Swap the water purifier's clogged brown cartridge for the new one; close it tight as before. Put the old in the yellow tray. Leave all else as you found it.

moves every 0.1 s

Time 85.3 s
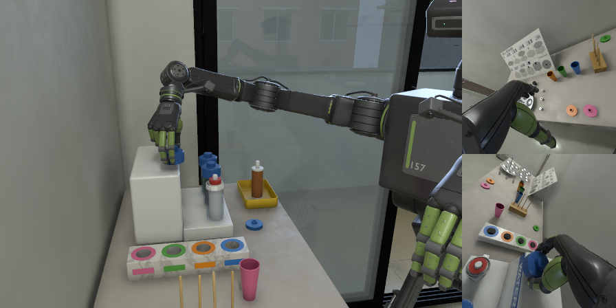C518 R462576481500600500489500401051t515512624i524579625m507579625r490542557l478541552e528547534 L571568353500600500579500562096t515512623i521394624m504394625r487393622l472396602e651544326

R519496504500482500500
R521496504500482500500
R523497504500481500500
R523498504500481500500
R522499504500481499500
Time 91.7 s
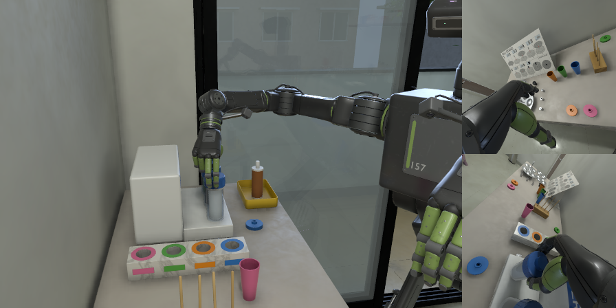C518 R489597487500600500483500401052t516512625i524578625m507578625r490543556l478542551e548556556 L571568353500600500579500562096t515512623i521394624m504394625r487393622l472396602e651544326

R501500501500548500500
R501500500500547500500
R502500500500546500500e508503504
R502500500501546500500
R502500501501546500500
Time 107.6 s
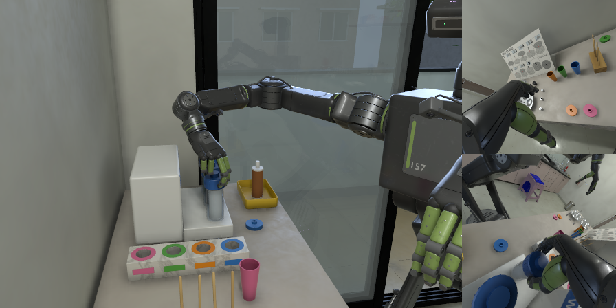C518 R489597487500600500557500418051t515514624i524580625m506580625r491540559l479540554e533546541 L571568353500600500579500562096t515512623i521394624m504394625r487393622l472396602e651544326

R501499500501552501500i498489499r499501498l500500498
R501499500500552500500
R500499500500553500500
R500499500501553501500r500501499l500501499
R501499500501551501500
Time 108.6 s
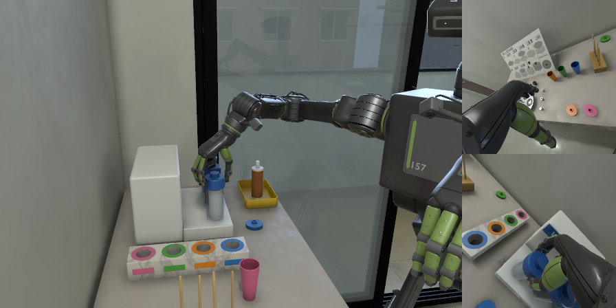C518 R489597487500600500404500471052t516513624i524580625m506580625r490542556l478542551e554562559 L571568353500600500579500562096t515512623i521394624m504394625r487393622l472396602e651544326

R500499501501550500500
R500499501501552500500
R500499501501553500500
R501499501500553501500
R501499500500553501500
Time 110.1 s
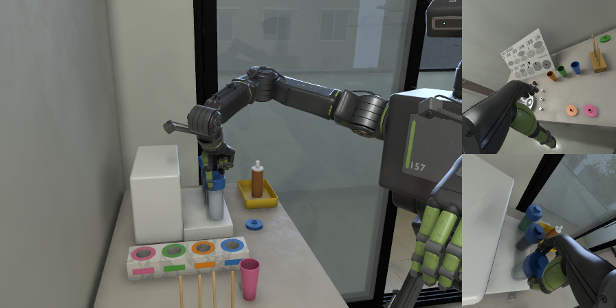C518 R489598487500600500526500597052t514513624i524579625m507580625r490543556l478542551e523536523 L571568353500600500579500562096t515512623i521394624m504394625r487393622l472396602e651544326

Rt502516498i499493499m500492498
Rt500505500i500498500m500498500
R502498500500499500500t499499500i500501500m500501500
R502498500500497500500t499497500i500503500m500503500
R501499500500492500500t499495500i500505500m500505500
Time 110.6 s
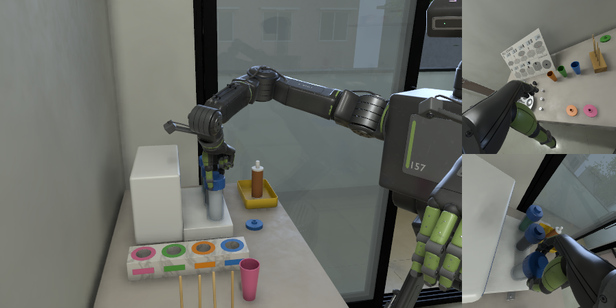C518 R489597487500600500523500597057t514510624i524582625m507582626r490543556l478542551e523536523 L571568353500600500579500562096t515512623i521394624m504394625r487393622l472396602e651544326

R501499500500481500500t500494500i500507500m500507500r500500503l500499501
R502499500500469500500t500496500i500505500m500504500r500499504l501498505
R502498500499458500500t501499500r500496505l500498504e511502521
R501498500499451500500r500498506l501498504
R501499500500447500500r500500504l500499505
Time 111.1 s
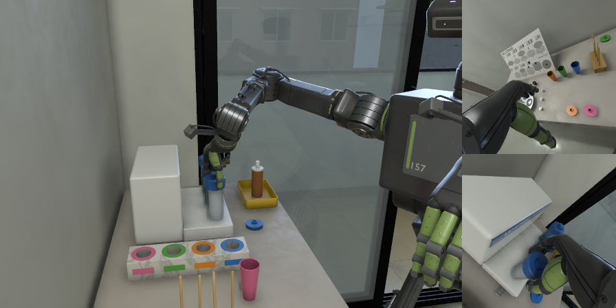C518 R489597487500600500453500589066t515506624i524587625m507587626r490540563l479539556e528538532 L571568353500600500579500562096t515512623i521394624m504394625r487393622l472396602e651544326

R502500500500447500500r500501503
R502499500500447500500r500500502
R501499500500447500500
R501499500500446499500r500499501
R501499500500446499500e537535528
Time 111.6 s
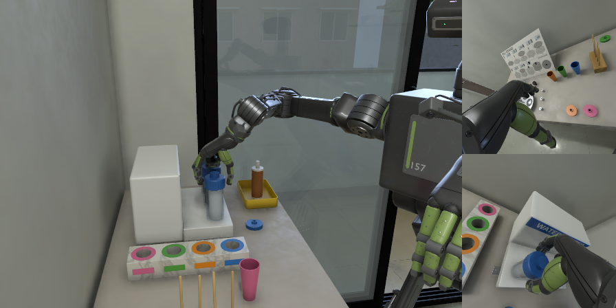C518 R489597487501600500400501508066t515506624i524587625m507587626r490540566l478539559e544557552 L571568353500600500579500562096t515512623i521394624m504394625r487393622l472396602e651544326

R501499500499448500500e533522521
R501499501499450500500
R501499501499452500500
R501499500499453500500
R501499500499454500500
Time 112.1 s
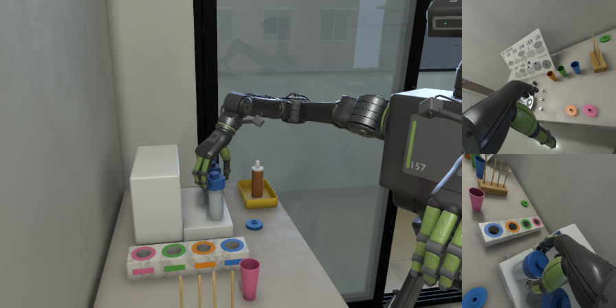C518 R489597487500600500433500426066t515506624i524587625m507587626r490540566l478539559e555563559 L571568353500600500579500562096t515512623i521394624m504394625r487393622l472396602e651544326

R501498499500453500500
R501498499500452500500
R502499499500449500500
R502498500499446500500
R501498500499446500500
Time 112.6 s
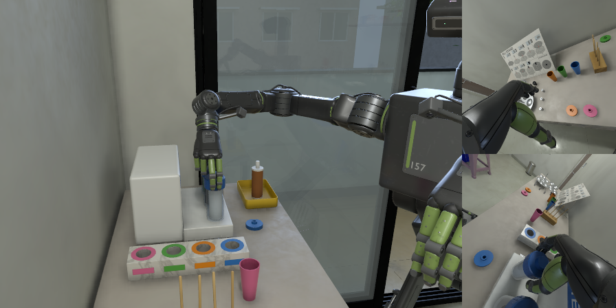C518 R489597487500600500510500401066t515506624i524587625m507587626r490540566l478539559e544555552 L571568353500600499579500562096t515512623i521394624m504394625r487393622l472396602e651544326

R501498499499446500500
R502499499500446500500e466476462
R502499499500446500500
R501497500500446500500
R501499500500447500500e477489462
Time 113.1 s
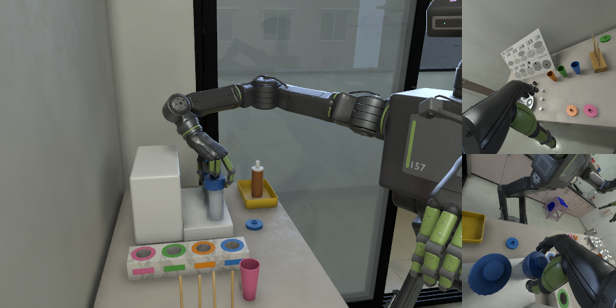C518 R489597487500600500594500465066t515506624i524587625m507587626r490540566l478539559e527544533 L571568353500600500579500562096t515512623i521394624m504394625r487393622l472396602e651544326

R501499500500446500500
R502498500500450500500e488491474
R502498500500460500500e493488481
R501499500500472500500
R501499500500486500500
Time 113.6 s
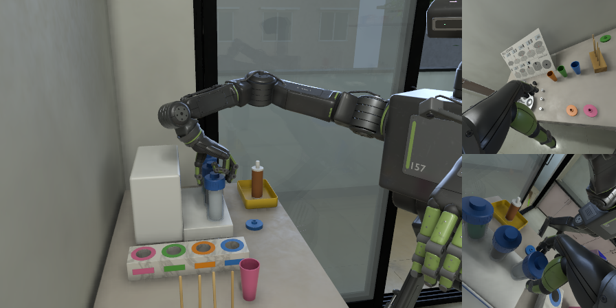C518 R489597487500600500593500537066t515506624i524587625m507587626r490540566l478539559e522539521 L571568353500600500579500562096t515512623i521394624m504394625r487393622l472396602e651544326

Re500495497
hold
hold
hold
Rt500505500i500495500m500495500
hold
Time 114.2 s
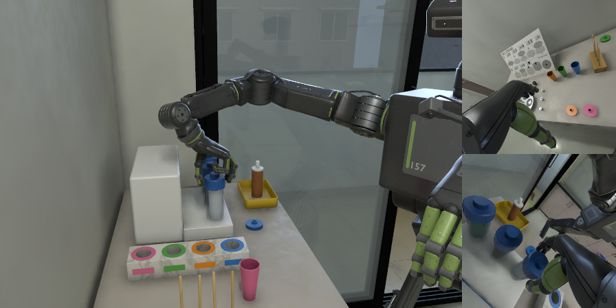C518 R489597487500600500593500537064t515507624i524587625m507586626r490540566l478539559e522538520 L571568353500600500579500562096t515512623i521394624m504394625r487393622l472396602e651544326

R502499500500501500500t500505500i500495500m500495500
Rt500504500i500495500m500495500
R501498500500503500500t500504500i500495500m500494500
R501498500500506501500t500499500i500495500m500499500
R501499500500515501500t501507500i499497500m500496499
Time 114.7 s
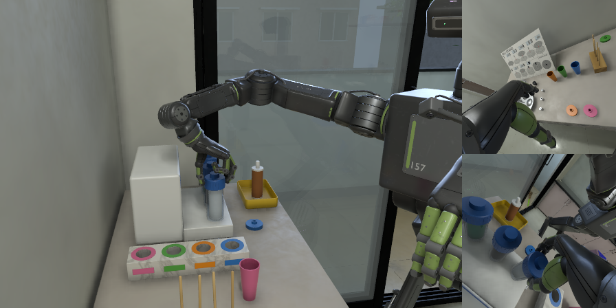C518 R489597487500600500594500533054t514511624i524580626m507581626r490540566l478539559e522538521 L571568353500600500579500562096t515512623i521394624m504394625r487393622l472396602e651544326

R501499500500526500500t502516498i499494499m499492497r500500497l501501498
R501499500500539500500t502523497i498490499m499489497l501501497
R501499500501548501500r500500497e511505523
R502499500500552501500t502522496i499487498m500488497r500500497l501500498
R502499500500553500500r500500497l500500498
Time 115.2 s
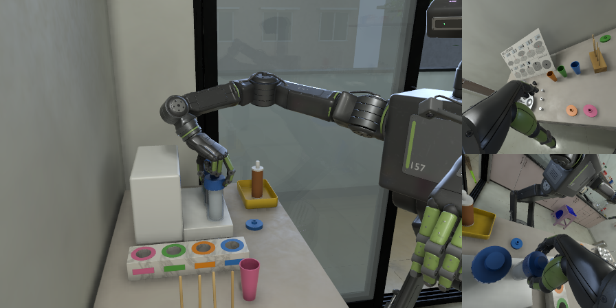C518 R489597487500600500592501461051t515514624i524580625m506580625r490540562l479540556e527542531 L571568353500600500579500562096t515512623i521394624m504394625r487393622l472396602e651544326

R501499500500553500500r500500497l500500498
R501499500501553500500
R502499500500553501500m500488498r500501497l500501498
R502499500500553501500
R501499500501553501500
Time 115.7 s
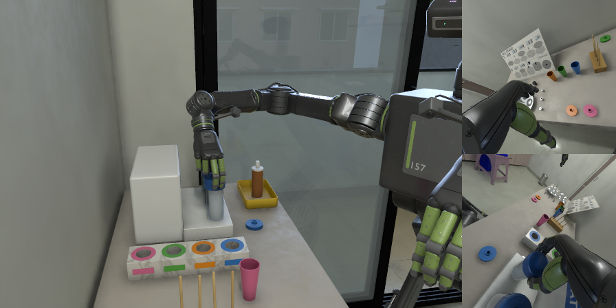C518 R489597487500600500517500401051t515513624i525579625m506580625r491541558l479540553e543554551 L571568353500600500579500562096t515512623i521394624m504394625r487393622l472396602e651544326

R501499500501553500500i498489499r499501498l500501498
R502499500500551500500
R502499500500550500500e521515511
R501499500501548500500r500502499
R501499500501547500500
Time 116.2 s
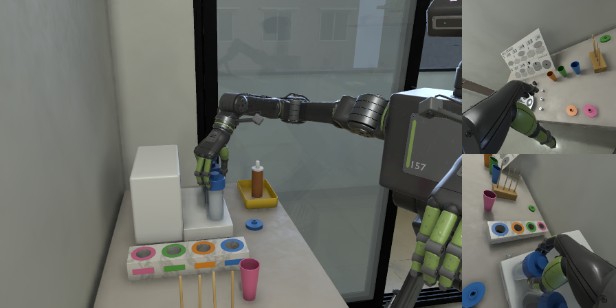C518 R489597487500600500430500428051t515513624i524580625m506580625r490542556l478541551e555563559 L571568353500600500579500562096t515512623i521394624m504394625r487393622l472396602e651544326

R501499500501543500500
R501499500501537500500
R501499500501533500500e487494494
R501499500500532500500
R501499500500531500500
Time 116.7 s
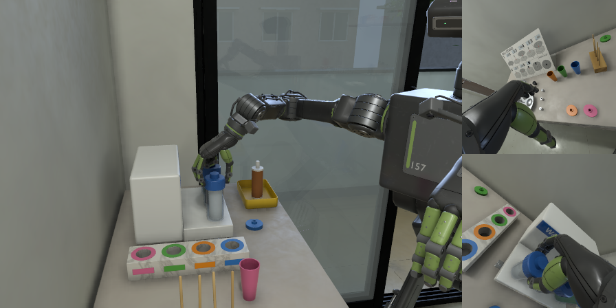C518 R489597487500600500401500489051t515513624i524580625m506580625r490543556l478541551e550560557 L571568353500600500579500562096t515512623i521394624m504394625r487393622l472396602e651544326

R501499500501531500500
R501499500501531500500
R501499500500531500500
R501499501500527500500
R501498501500519500500t507523496
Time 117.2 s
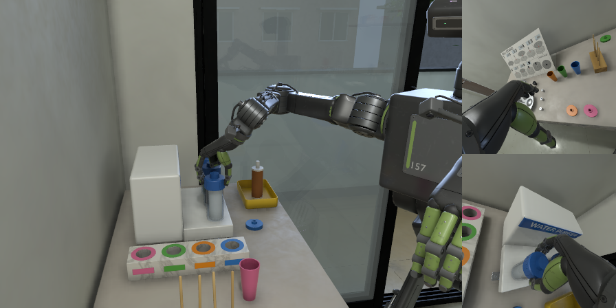C518 R489598486499600500408499538051t511513624i525579625m507580625r490543556l478541551e539552548 L571568353500600500579500562096t515512623i521394624m504394625r487393622l472396602e651544326

R502498501500513499500
R502499501500495500500t511523496
hold
hold
hold
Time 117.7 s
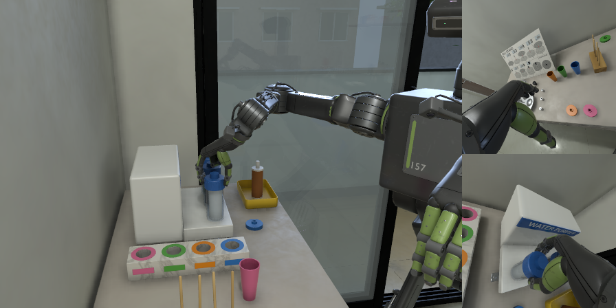C518 R489598487499600500409499542051t513513624i525579626m507580625r490543556l478541551e539552548 L571568353500600499579500562096t515512623i521394624m504394625r487393622l472396602e651544326

hold
Rt504513499i498493499m500493499
Rt500501500i500499500m500499500
Rt500498500i500502500m500502500
R501498500500500499500t501496500i500504500m500504500
R501495500500499499500t501492500i499509500m500509500r500499502l500499501
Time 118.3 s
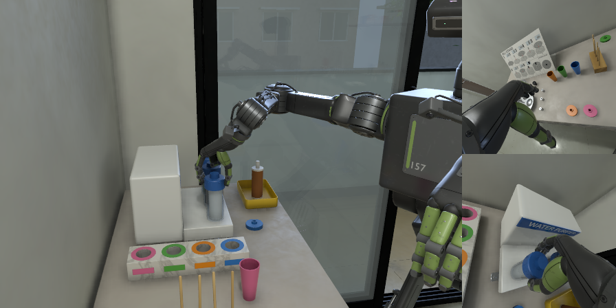C518 R489598487500600500409500542056t513510624i525581626m507582626r490543556l478541551e539552548 L571568353500600500579500562096t515512623i521394624m504394625r487393622l472396602e651544326

R501491499500497500500t502480499i499521499m500520499r500498504
R501485500500493500500t502480499i499523499m500522500r500497505l501498505
R501480500500490500500t501485498r500499506l501499504
R502477500499489500500t501494499i499506499m499507500
R503475500499489500500r500500504l500500502
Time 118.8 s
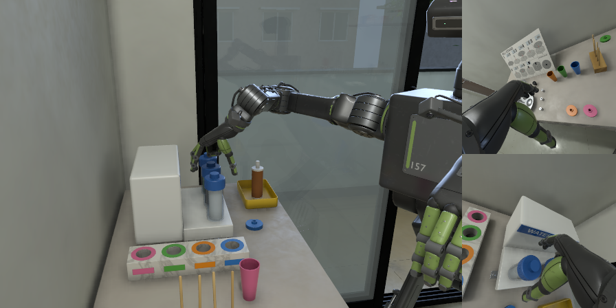C518 R489588487500600499404500528096t515488623i524607624m506606626r490541563l479540556e541553550 L571568353500600500579500562096t515512623i521394624m504394625r487393622l472396602e651544326

R508470500500489500500
R516466500500488500500r500500502l500500502
R528469500500487500500i500499500
R537474501500487500500r500500501l500500502
R538481501500488500500
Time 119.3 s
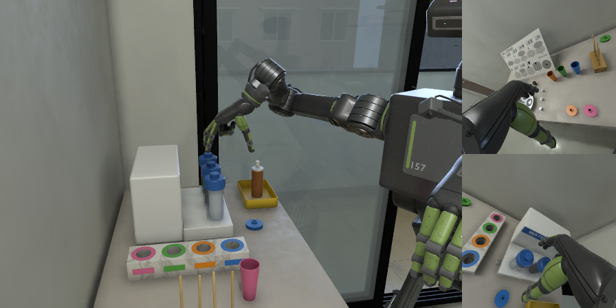C518 R502573487499600500400499505096t515487623i523605624m506607626r490540566l478539559e546555554 L571568353500600500579500562096t515512623i521394624m504394625r487393622l472396602e651544326

R534487501500490499500
R526491501501493499500
R517494500500496500500
R508497499500498500500
R503498500
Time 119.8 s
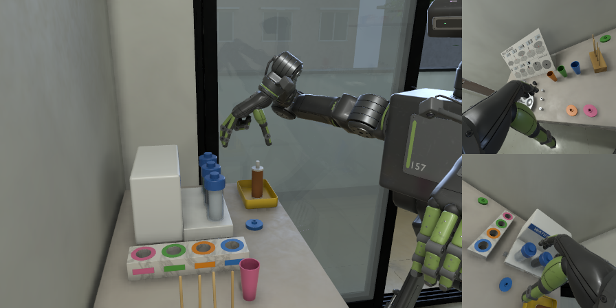C518 R511570488500600500400500495096t515487623i524606624m506607626r490540566l478539559e548557556 L571568353500600500579500562096t515512623i521394624m504394625r487393622l472396602e651544326

hold
hold
hold
hold
hold
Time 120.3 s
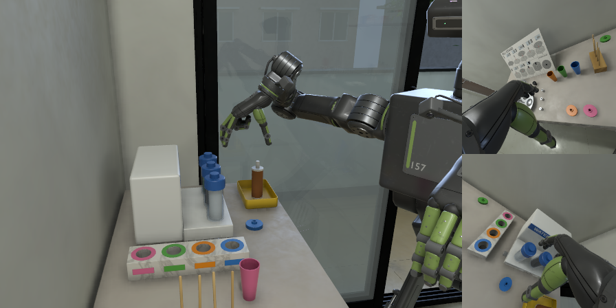C518 R511570488500600500400500495096t515487623i524606624m506607626r490540566l478539559e548557556 L571568353500600500579500562096t515512623i521394624m504394625r487393622l472396602e651544326

hold
hold
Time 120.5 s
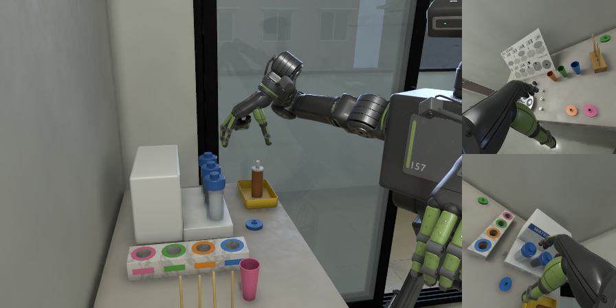C518 R511570488500600500400500495096t515487623i524606624m506607626r490540566l478539559e548557556 L571568353500600500579500562096t515512623i521394624m504394625r487393622l472396602e651544326

hold
hold
hold
hold
hold
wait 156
done
